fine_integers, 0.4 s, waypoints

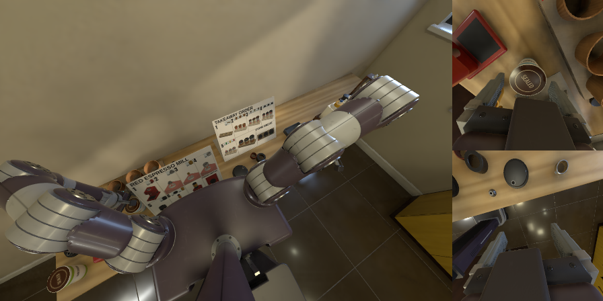R 95 -544 228, 0 0 -100, 0 -100 0, 94. L 294 385 108, 0 0 -100, 77 -64 0, 94. Base. Camera -2 -26 933, 42 -18 -89, -40 -91 0
9533,-54448,22810,-31403,-1,6,9400,29411,38496,10798,-28474,-13263,-14,9400,0,0,0

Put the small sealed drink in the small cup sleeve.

9565,-54419,22819,-31409,0,23,9400,29468,38477,8745,-28504,-13270,-5,9400,-2,-18,-2
